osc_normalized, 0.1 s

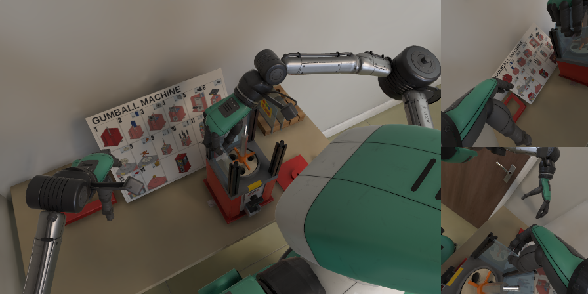R 414 40 305, 1 9 -100, 0 100 9, 3, tips 14 36 124, 24 54 125, 6 54 126, -10 43 56, -22 42 51. L 431 300 316, 0 0 -100, -91 42 0, 96, tips 15 16 121, 21 -108 123, 4 -110 123, -13 -111 119, -28 -108 100. Base. Camera 58 255 925, 48 -29 -83, -50 -86 1

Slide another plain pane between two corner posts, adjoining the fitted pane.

[0.032, -0.008, 0.052, 0.000, 0.001, -0.014, 0.69, 0.000, -0.028, 0.000, 0.000, 0.032, 0.000, 0.000, 0.038, 0.000, 0.001, -0.008, 0.010, 0.001, -0.013, 0.013, 0.000, 0.000, 0.000, 0.000, 0.000, 0.000, -1.00, 0.000, 0.000, 0.000, 0.000, 0.000, 0.000, 0.000, 0.000, 0.000, 0.000, 0.000, 0.000, 0.000, 0.000, 0.000, 0.000, 0.000, 0.000]
